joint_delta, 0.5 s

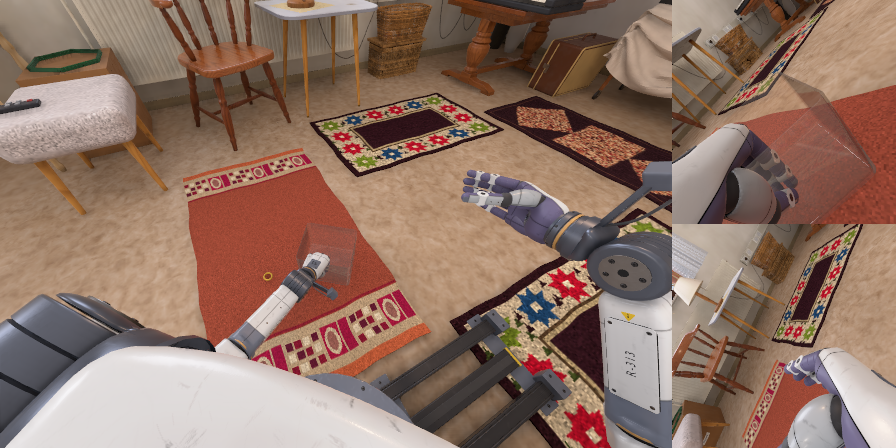R joints 23 28 -12 126 -123 61 -87, 523 -68 628, 10 99 -9, 94 -12 -31, 96, tips 15 -12 123, 21 106 124, 4 106 125, -13 107 122, -28 104 102. L joints -4 11 -9 79 -6 -22 20, 523 239 116, 27 1 -96, -96 0 -27, 0, tips 14 -39 124, 20 -52 126, 2 -49 125, -12 -48 121, -27 -51 109. Torso joints 217. Head 22 50. Camera 121 29 924, 59 24 -77, 38 -93 0

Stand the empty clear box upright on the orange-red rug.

L507489506463487533500500t502469485i499519492m503510494r500503498l500500500
